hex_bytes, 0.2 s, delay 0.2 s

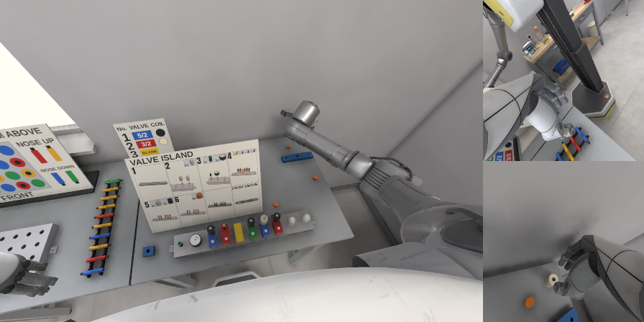R 283 685 649, 0 100 0, 58 0 81, 35, tips 14 25 134, 25 76 136, 6 76 135, -11 43 71. L -492 550 38, 0 100 0, -98 0 18, 45, tips 14 -20 134, 26 -81 136, 6 -81 135, -11 -44 71. Base. Head -11 54. Camera 752, 0 81 58, 100 0 0

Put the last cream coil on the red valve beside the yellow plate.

8127F98CB800800800A85800800800800800800800800800800800800800800800800800800914800800800800800800800800800800800800800800800800800
